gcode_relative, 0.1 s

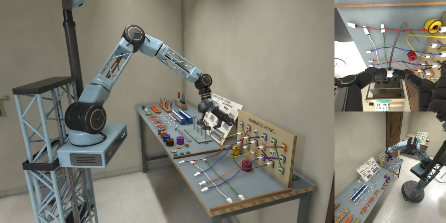R 643 316 212, 18 -38 -91, 94 34 5, 11, tips 0 -19 156, 30 126 156, 0 15 160, -30 126 155. Base. Camera 555 -997 719, -12 95 -29, 99 11 -4

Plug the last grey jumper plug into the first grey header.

G91 G1 X10.5 Y10.6 Z3.5 A0.3 B0.0 C8.8 S0.0
